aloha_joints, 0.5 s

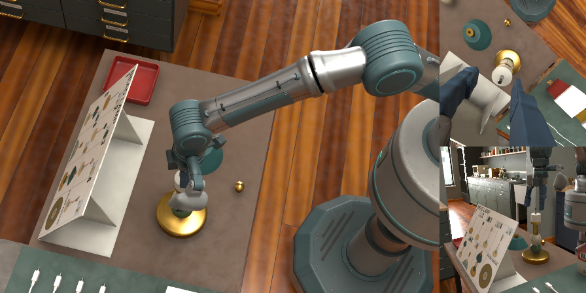R joints -47 49 70 0 61 0, 496 496 1028, -1 0 -100, -73 68 0, 62. Torso joints 260. Base. Camera 187 976 2241, 22 -43 -88, -81 -58 8
[-0.817, 0.850, 1.223, 0.000, 1.072, -0.004, 0.69, 0.260, 0.000, 0.000, 0.000]

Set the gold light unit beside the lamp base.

[-0.817, 0.876, 1.244, 0.001, 1.023, -0.004, 0.69, 0.260, 0.000, 0.000, 0.000]
